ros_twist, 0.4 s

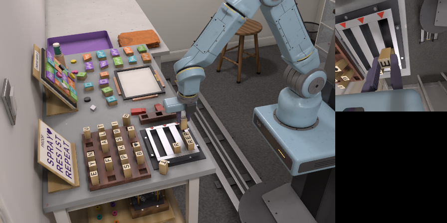R 503 19 81, 1 -14 -99, -100 -3 -1, 20. Base. Camera 779 939 794, -18 -79 -58, -97 25 -3

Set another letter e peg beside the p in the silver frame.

twist: {linear: {x: -0.006, y: 0.000, z: -0.004}, angular: {x: 0.00, y: 0.00, z: 0.00}}
gripper: {position: 0.000}
cmd_vel: {linear: {x: 0.000, y: 0.000}, angular: {z: 0.000}}
